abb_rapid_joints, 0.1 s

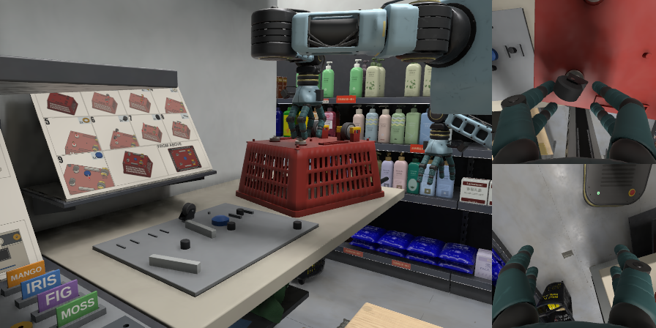R joints -12 15 7 126 18 -114 -87, 334 -302 47, 0 0 -100, 0 100 0, 112, tips 19 -66 131, 19 66 131, -19 66 131, -19 -66 131. L joints 91 55 -90 114 -89 90 -16, 432 198 215, 0 0 -100, 24 -97 0, 51, tips 18 33 131, 19 -34 131, -19 -34 131, -19 34 131. Torso joints 743. Base. Camera -363 887 303, 84 -51 -17, -52 -85 0
T_ROB_R: MoveAbsJ [-11.7,14.9,7.1,125.6,17.6,-114.3,-86.6], vmax, fine, tool0;
T_ROB_R: g_MoveTo 111.7;
T_ROB_R: Set_thumb [18.6,-65.8,131.2];
T_ROB_R: Set_index [18.6,65.7,131.2];
T_ROB_R: Set_middle [-18.6,65.7,131.2];
T_ROB_R: Set_ring [-18.6,-65.7,131.2];
T_ROB_L: MoveAbsJ [91.0,55.1,-90.3,114.4,-89.4,90.3,-16.5], vmax, fine, tool0;
T_ROB_L: g_MoveTo 50.8;
T_ROB_L: Set_thumb [18.3,33.4,131.2];
T_ROB_L: Set_index [18.6,-33.6,130.9];
T_ROB_L: Set_middle [-18.6,-33.7,130.9];
T_ROB_L: Set_ring [-18.6,33.8,131.0];
Set_torso [743.0];
Set_base [0.0,0.0,0.0];

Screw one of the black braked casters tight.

T_ROB_R: MoveAbsJ [-11.8,14.9,7.0,125.5,17.6,-114.1,-86.7], vmax, fine, tool0;
T_ROB_L: MoveAbsJ [91.0,52.9,-90.3,112.8,-89.3,90.2,17.6], vmax, fine, tool0;
T_ROB_L: g_MoveTo 47.6;
T_ROB_L: Set_thumb [18.3,27.5,131.2];
T_ROB_L: Set_index [18.6,-27.6,130.8];
T_ROB_L: Set_middle [-18.6,-27.8,130.9];
T_ROB_L: Set_ring [-18.6,28.0,131.1];
Set_torso [743.8];
Set_base [0.1,0.1,0.0];
